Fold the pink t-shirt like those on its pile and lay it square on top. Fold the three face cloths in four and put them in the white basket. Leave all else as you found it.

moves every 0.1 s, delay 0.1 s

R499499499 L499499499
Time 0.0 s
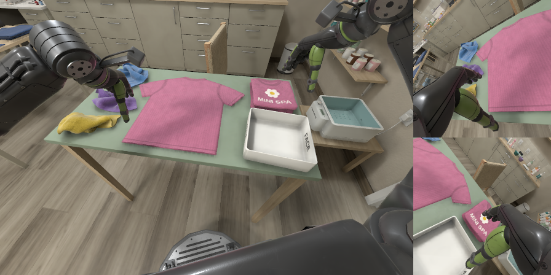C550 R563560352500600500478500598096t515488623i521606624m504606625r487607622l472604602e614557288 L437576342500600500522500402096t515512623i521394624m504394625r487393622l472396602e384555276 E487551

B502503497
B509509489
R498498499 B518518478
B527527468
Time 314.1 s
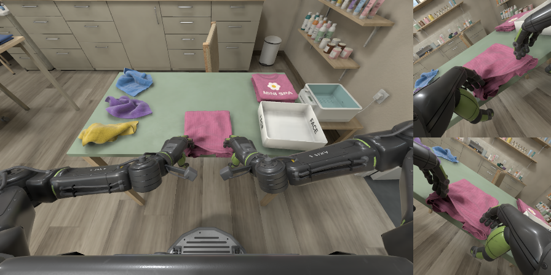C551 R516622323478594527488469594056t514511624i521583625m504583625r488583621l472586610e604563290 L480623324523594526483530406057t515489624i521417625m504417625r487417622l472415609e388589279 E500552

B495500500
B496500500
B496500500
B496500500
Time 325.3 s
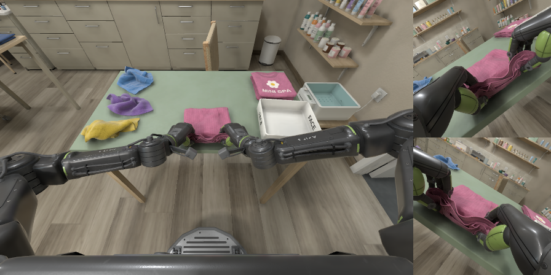C551 R512624341472591530484464592003t516544622i520563625m504562625r487559622l473559609e600559294 L483624342529591529479535409002t514459622i516443625m504442625r487448621l472447610e390584285 E500552

R500488503t503524488 L499488503502499499500t504474487l500501500
R500486504502501500500r500498500 L500486504502499499500t502481492i502516494m500508497
R500485504502501500500e501490501 L500485504502499499500t501489496i502512496m500505498r500499501
R501485504502501500500i500480493m501491497l500499500e500490501 L501485503502500499500
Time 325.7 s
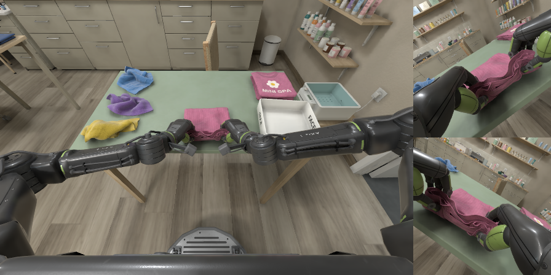C551 R512620343472591531484463592003t516544621i520563625m504562625r487558622l473559609e601557293 L483620343530590530480537409001t515459622i519443626m504443625r488451620l472447610e389583285 E500552

R500485504502500500500e500493500 L500485503502500499500t500489496i499511496l501501500
R500487503502500500500m501491496e502495499 L500486503502499500500
R500489502t503525487i500480492r500499499l500499500e501493500 L500488503502499500500r500501500
R501493501m500491496 L500493501
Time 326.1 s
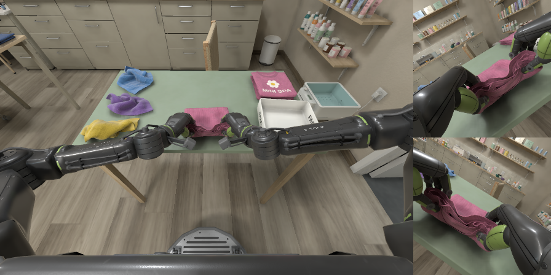C551 R513614345472590534485461591003t516544622i521563626m504561625r487557622l472558609e601553293 L483614345531589533481540410002t516460623i522443626m504443625r488450621l472448610e389580286 E500552

R500497500
hold
Lr500501500
hold
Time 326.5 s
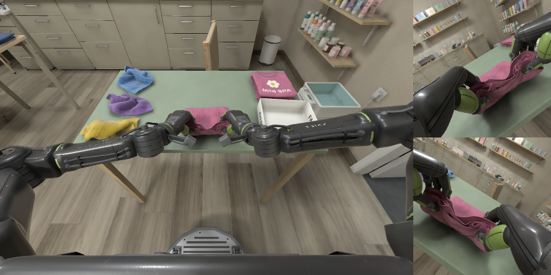C551 R513612345472589535485460590003t517544622i522562626m504561625r487556621l472557609e601552293 L483612346531589534482541411002t516460623i522443626m504443625r488451621l473449610e389580287 E500552

R500497500 L501498500
R500493502 L501493502e501493504
R500487505499500501500 L500487506499500500500
R500480508498500501500 L500480509498500500500
R500475510498500500500 L501474511497501500500
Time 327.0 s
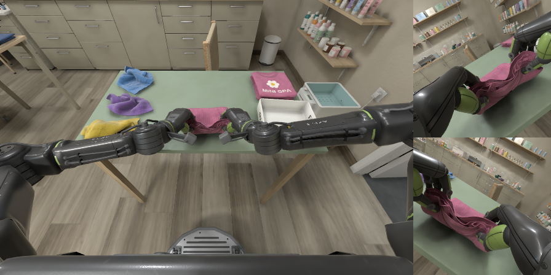C551 R513609347471589534485460591003t517544622i522562626m504561625r487556621l472557609e601550293 L483609348531589534482540410002t516460623i522443626m504443625r488452621l473449610e390577288 E500552

R501471511498500500500 L501471511497501500500
R500469510497500500500e499474498 L500470510497500501500
R500468508497500500500e498471497 L500469508497500501500
R500468507496500500500 L501468507496500500500
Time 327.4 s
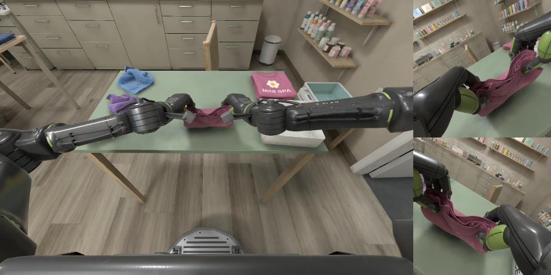C551 R513600351471590532485463592003t517544622i522562626m504561625r487556621l472557609e601541292 L483600352531590530481537409002t516460623i521443626m504443625r488452621l473449610e391570292 E500552

R500468506495500500500 L500468506495501500500
R500467505495500500500 L500468505495501501500e504475508
R500467504494499499500 L500468505494500501500
R500468504494499499500 L500468504494500501500
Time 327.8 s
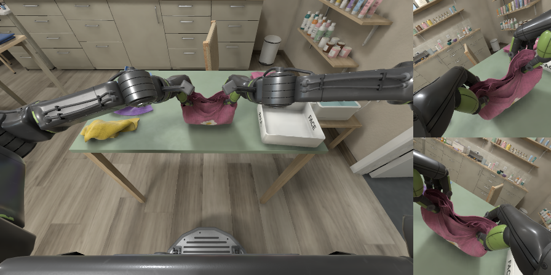C551 R513586354471592525485470594003t517544622i522562626m504561625r487556621l472557609e600529290 L483586355530592523480530407002t516460623i521443626m504443625r488452621l473449610e392560296 E500552

R500468502494499500500e494475493 L500467502494501501500
R500468500494499500500 L500468500495501501500
R500468497495499499500 L500468497495501502500
R500469494495499498500 L500469495495501502500
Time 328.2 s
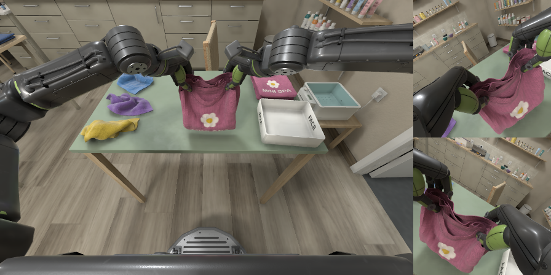C551 R513571355472595515484479596003t517543622i523562625m504561625r487556621l472557609e598519287 L484571356529595514479520404002t516460623i521443626m504443625r488452621l473449610e395551299 E500552

R500470491495499499500 L500470492495501501500
R500474490495499499500 L500474490496501501500
R500480491496499499500 L500480491497501501500
R500486493 L500487493498501501500
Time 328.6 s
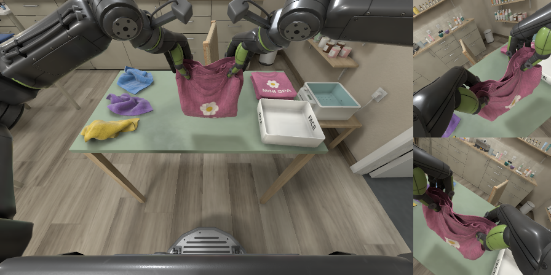C551 R513559352473596508482487597003t516543622i523562625m504561625r487556621l472557609e597513284 L483559353527596506477513404002t516460623i521444626m504443625r488452621l473449610e398544300 E500552

L500493496
R500498498499500500500
hold
hold
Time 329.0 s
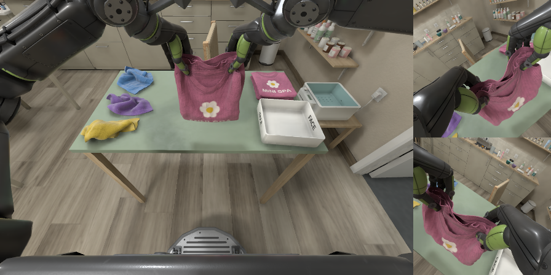C551 R513555350474596506481489598003t516543622i523562625m504561625r487556621l472557609e597512284 L483555351526597504476510404002t516460623i521444626m504443625r488452621l473449610e399542300 E500552

hold
hold
hold
hold
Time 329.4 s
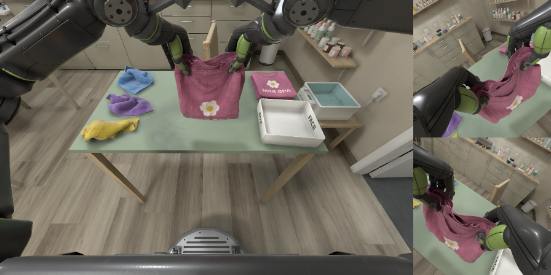C551 R513555350474596505481490598003t516543622i523562625m504561625r487556621l472557609e597512283 L484555351526597504476511404002t516460623i521444626m504443625r488452621l473449610e399542300 E500552

hold
hold
hold
hold
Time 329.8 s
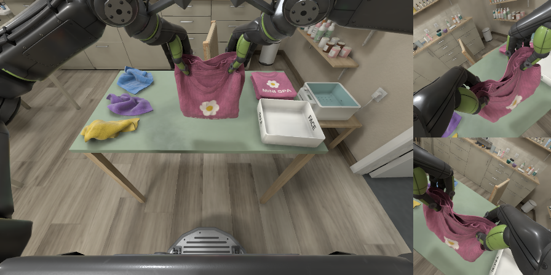C551 R513555350474596505481490598003t516543622i523562625m504561625r487556621l472557609e597512283 L483555351526597504476511404002t516460623i521444626m504443625r488452621l473449610e399542300 E500552

hold
hold
hold
hold
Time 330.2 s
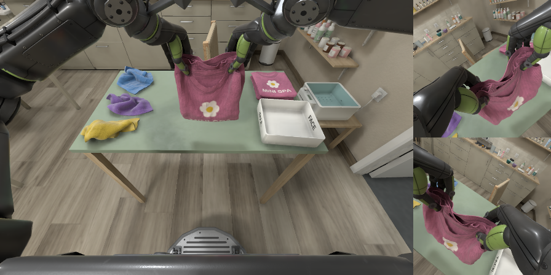C551 R513555350474596505481490598003t516543622i523562625m504561625r487556621l472557609e597512283 L483556351526597504476511404002t516460623i521444626m504443625r488452621l473449610e399542300 E500552

hold
hold
hold
hold
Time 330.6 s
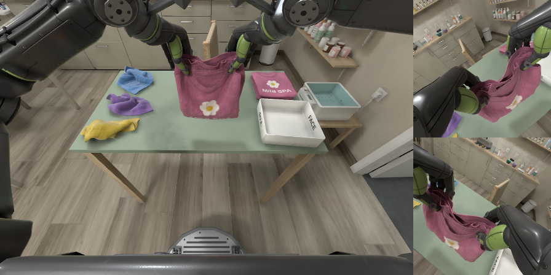C551 R513555350474596505481490598003t516543622i523562625m504561625r487556621l472557609e597512283 L483555351526597504476511404002t516460623i521444626m504443625r488452621l473449610e399542300 E500552

hold
hold
hold
B504497500
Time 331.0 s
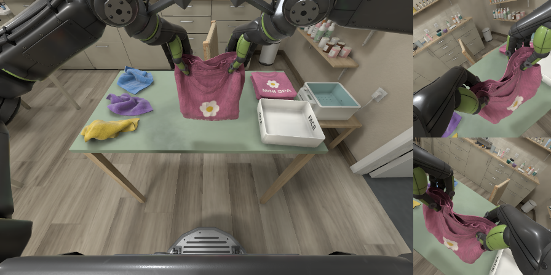C551 R513555350474596505481490598003t516543622i523562625m504561625r487556621l472557609e597512283 L483555351526597504476511404002t516460623i521444626m504443625r488452621l473449610e399542300 E500552

B510490500
L501500501 B519482500
B526475499
B533470499
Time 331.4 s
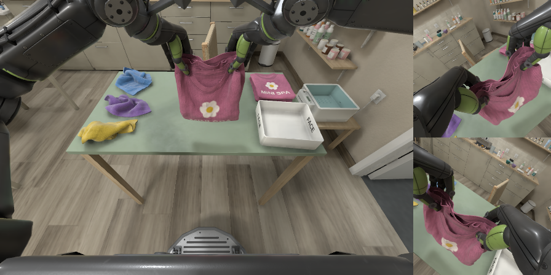C551 R513555351474596506481489598003t517543622i523562625m504561625r487556621l472557609e598512285 L484555352526596504476511404002t516460623i521444626m504443625r488452621l473449610e400542302 E500552

B539464499
B544460499
B547457499
B548456499
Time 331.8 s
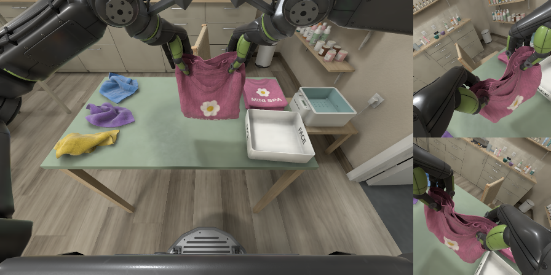C551 R513555351474596505481490598003t516543622i523562625m504561625r487556621l472557609e597512284 L484556352526596504476511404002t516460623i521444626m504443625r488452621l473449610e399542301 E500552

B548455499
B547456499
B545459499
B541462499
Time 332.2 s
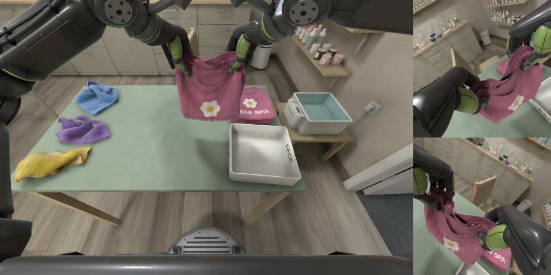C551 R513555350474596505481490598003t516543622i523562625m504561625r487556621l472557609e599512286 L483556351526597504476510404002t516460623i521444626m504443625r488452621l473449610e401542302 E500552

B536466500
B530472500
B523479500
B515486499
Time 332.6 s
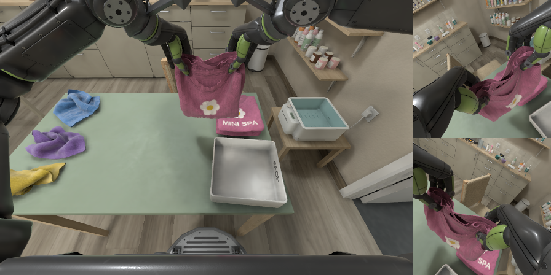C552 R513555350474596505481490598003t516543622i523562625m504561625r487556621l472557609e598512284 L483556351526597504476510404002t516460623i521444626m504443625r488452621l473449610e399541301 E500552

B507493500
hold
hold
hold
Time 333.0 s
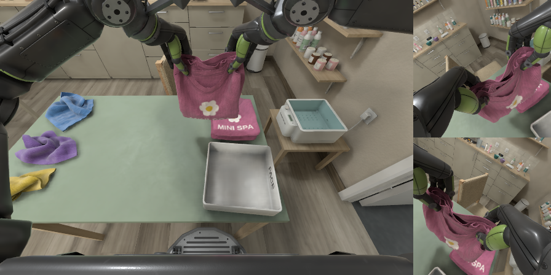C552 R512555349474596505481490598003t516543622i523562625m504561625r487556621l472557609e596512282 L483556351526597504476510404002t516460623i521444626m504443625r488452621l473449610e397541299 E500552

hold
hold
hold
hold
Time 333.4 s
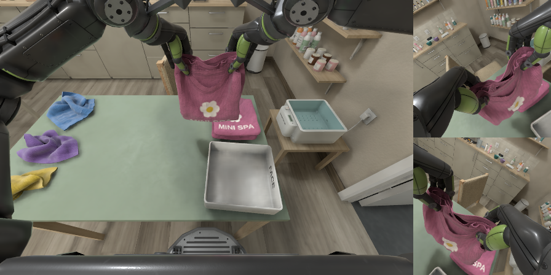C551 R513555350474596505481490598003t516543622i523562625m504561625r487556621l472557609e597512284 L483556351526597504476511404002t516460623i521444626m504443625r488452621l473449610e399542300 E500552

hold
hold
hold
hold
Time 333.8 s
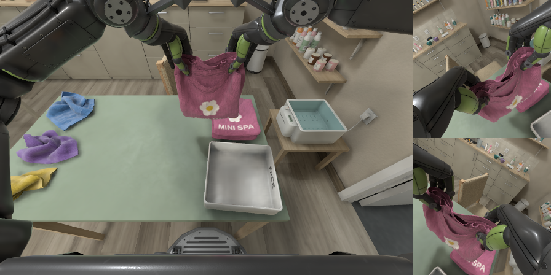C551 R513555350474596505481490598003t516543622i523562625m504561625r487556621l472557609e597512284 L483556351526596504476511404002t516460623i521444626m504443625r488452621l473449610e399542300 E500552

hold
hold
hold
hold
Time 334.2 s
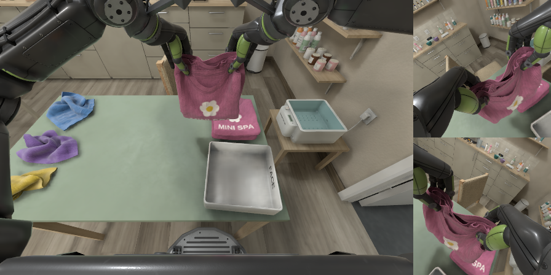C551 R513555350474596505481490598003t516543622i523562625m504561625r487556621l472557609e597512283 L483556351526597504476511404002t516460623i521444626m504443625r488452621l473449610e399542300 E500552

hold
R504499498 L505499498
R510499496 L510499496
R516499495 L515499495
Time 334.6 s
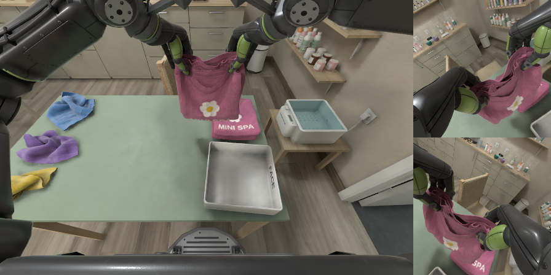C551 R514555350474596505481490598003t516543622i523562625m504561625r487556621l472557609e598512283 L484556351526596504476511404002t516460623i521444626m504443625r488452621l473449610e399542301 E500552

R520499494499499500500 L519499493499500500500
R523500493 L524500492
R525501492 L526500492
R525501492499500499500 L525500492499500501500
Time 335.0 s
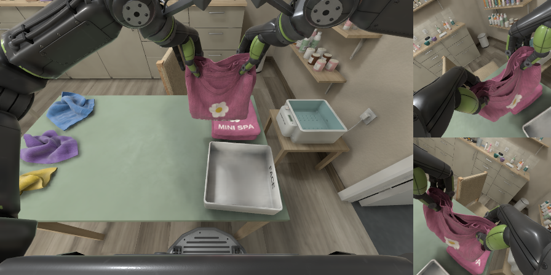C551 R522556348474596504480490598003t516543622i523562625m504561625r487556621l472557609e604515279 L492556349526597503476509403002t516460623i521444626m504443625r488452621l473449610e405541304 E500552

R524501493e514506486 L523500492
R521501493499499499500 L520501493
R518502494 L518502494499500500500
R515503495499499500500 L515502495
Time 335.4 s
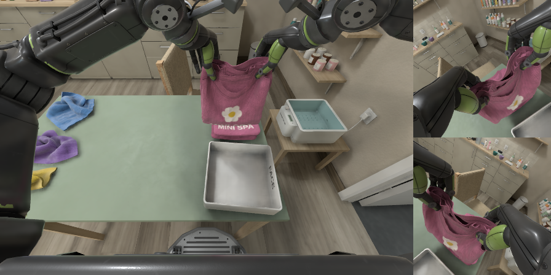C551 R532556345475597503480492598003t517543622i523562625m504561625r487556621l472557609e610519272 L502556346525597502476508403002t516460623i521444626m504443625r488452621l473449610e413539307 E500552

R513505495498500500500 L513504495499500500500
R511510495498500499500 L511510495499500500500e508502503
R508516496498499499500 L509516496498500500500e507505503
R506520497498499499500 L506520497498501500500e503508502
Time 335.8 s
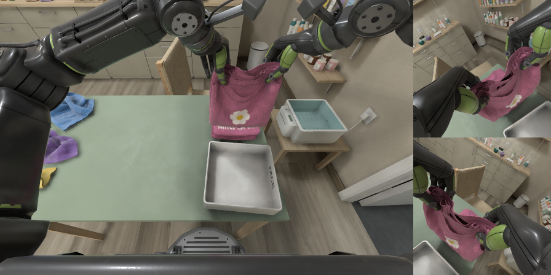C551 R539560343475597501479494598003t517543622i523562625m504561625r487556621l472557609e614523269 L509559344525597500476506403002t516460623i521444626m504443625r488452621l473449610e418539309 E500552

R504520499498499499500 L503520499498501500500e502511502
R501516506498500499500 L501516506498500500500
R499511514498500499500 L500512514498500500500
R499510521 L498510521
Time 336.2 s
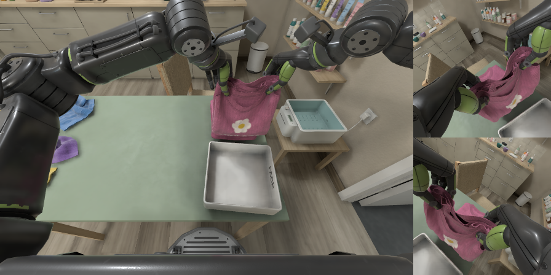C551 R541568344476597498478497598003t516543622i523562625m504561625r487556621l472557609e615526270 L511568344524597497475503403002t516460623i521444626m504443625r488452621l473449610e420543310 E500552

R499509525499499500500 L498508525499501500500
R499509524499500500500 L499509524499501501500
R500510521 L500510521
R500511519500500500500e490501513 L499511519500500500500
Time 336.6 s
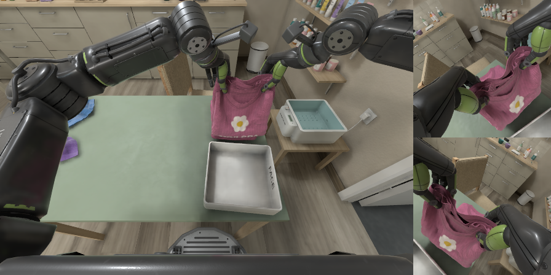C551 R541573353476597495477499597003t517543622i523561625m504561625r487556621l472557609e611527277 L511572353524597494474501403002t516460623i521444626m504443625r488452621l473449610e422546311 E500552

R499512518 L499512518
R499512518 L499513517
R499513516500500499500 L499513517
R499511514 L499511515
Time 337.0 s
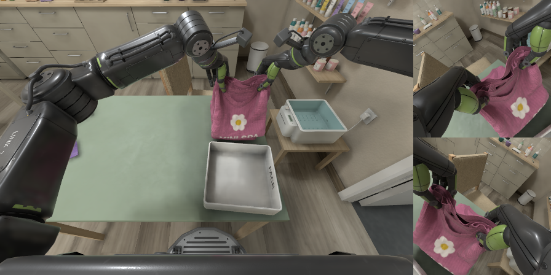C551 R541579363476597494477500597003t517543622i523561625m504561625r487556621l472557609e607528282 L512579363523597494474500404002t516460623i521444626m504443625r488452621l473449610e425550311 E500552

R499509511 L499509511
R500507508 L499507507
R499504505 L499505504
L499502502
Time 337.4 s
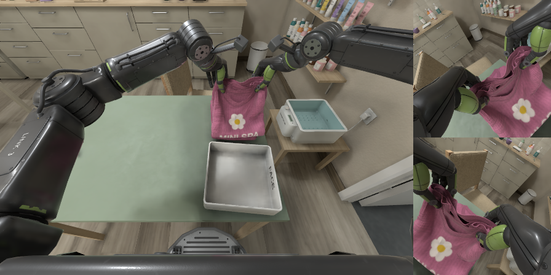C551 R541584368477597494477500597003t517543622i523561625m504561625r487556621l472557609e605531286 L512584369523597493474500404002t516460623i521444626m504443625r488452621l473449610e427552311 E500552

L499499500
R500499499
hold
R499499499
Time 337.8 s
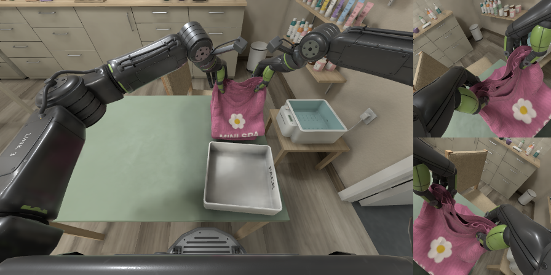C551 R541584369477597494477500597003t517543622i523561625m504561625r487556621l472557609e604531286 L512585370523597494474500404002t516460623i521444626m504443625r488452621l473449610e428553312 E500552

hold
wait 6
R499495497 L498496497e499496500
R499491494 L498492495e498493500
R499487492 L499487492
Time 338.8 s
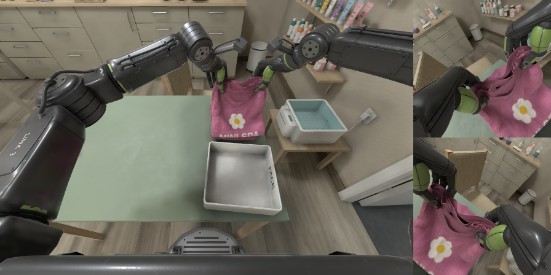C551 R541584369477597494477500597003t517543622i523561625m504561625r487556621l472557609e604531286 L512584369523597494474500403002t516460623i521444626m504443625r488452621l473449610e427552312 E500552

R499484489 L499485489
R498482487 L498482487
R498482485 L498482485
R498482484500500500500e504490491 L499482484
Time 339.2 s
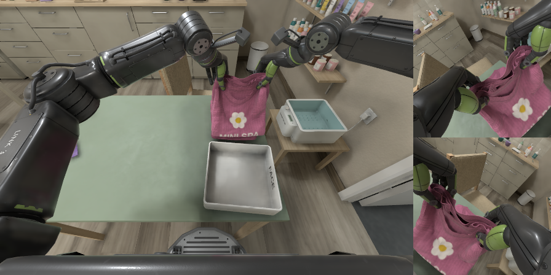C551 R541579365477597495477500597003t517543622i523561625m504561625r487556621l472557609e606528283 L511579366523597494474500403002t516460623i521444626m504443625r488452621l473449610e426548311 E500552

R498483484 L499483484
R499485483 L498486483
R499487482 L498488483
R498489482 L499489482
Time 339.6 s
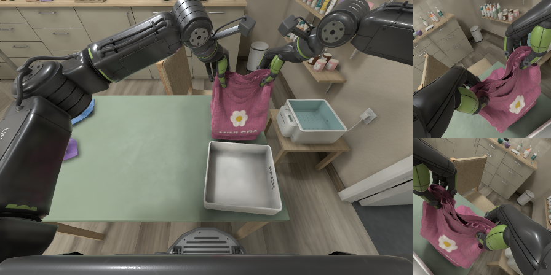C551 R541571358476597495478500597003t516543622i523561625m504561625r487556621l472557609e609525279 L511571359523597494474500403002t516460623i521444626m504443625r488452621l473449610e424545311 E500552

R499492482 L499491481
R499493480 L499494479
R498494477 L499495478
R498495475500500500500 L499495475e495494498
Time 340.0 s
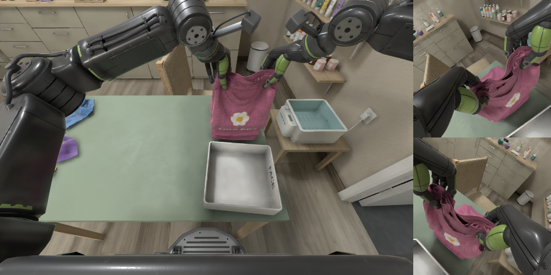C551 R541568350476597495478500597003t516543622i523561625m504561625r487556621l472557609e612525274 L511568351523597494474500403002t516460623i521444626m504443625r488452621l473449610e422544310 E500552

R499496474 L499496474
R499497476 L498497476499500500500
R498498480e506499490 L498498480
R498500487e503498493 L499501487
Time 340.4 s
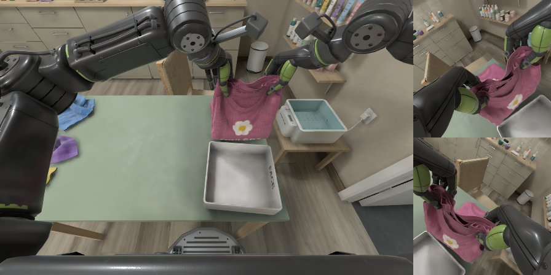C551 R540566341476597495478499598003t516543622i523561625m504561625r487556621l472557609e616525268 L511566342523597494474501403002t516460623i521444626m504443625r488452621l473449610e419542310 E500552

R498504493 L499505493
R499511496 L499511496
R499515498 L499515498
R499515498 L499515499
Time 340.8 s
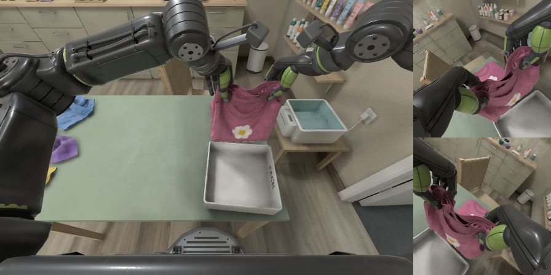C551 R540568337476597495478499598003t516543622i523561625m504561625r487556621l472557609e617526266 L511568337523597494474500403002t516460623i521444626m504443625r488452621l473449610e419543310 E500552

R499511498 L499510499
L499504498
R499500499
R499499499 L499499499
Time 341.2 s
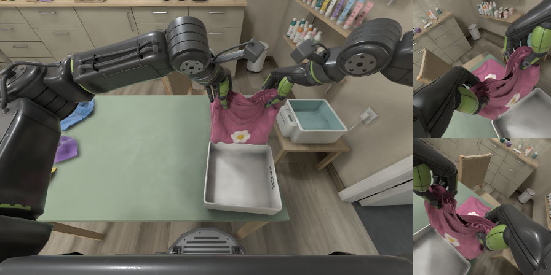C551 R540574336476597495478500597003t516543622i523561625m504561625r487556621l472557609e618528266 L511574337523597493474500403002t516460623i521444626m504443625r488452621l473449610e418546310 E500552

hold
hold
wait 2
R499500503 L499500503
R499501508 L499502507
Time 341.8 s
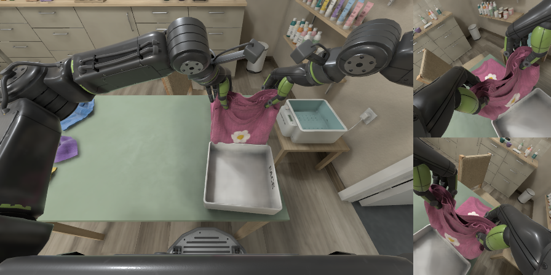C551 R540574336476597495478500597003t516543622i523561625m504561625r487556621l472557609e618528267 L511574337523597493474500403002t516460623i521444626m504443625r488452621l473449610e418546310 E500552

R499503513 L499505513501500500500
R500505518 L499506518
R500506521 L499506521
R499506523e490498515 L499505523
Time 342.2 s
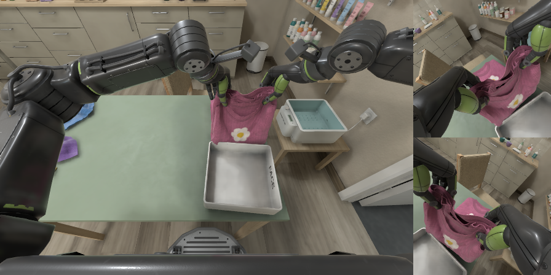C551 R541576343476597495478500597003t516543622i523561625m504561625r487556621l472557609e616528270 L511577344523597494474500403002t516460623i521444626m504443625r488452621l473449610e419548310 E500552

R499506523e490499515 L499506523
R500507522e490501515 L499508522
R500510520e491504514 L499510520
R500513519e490503514 L499512519
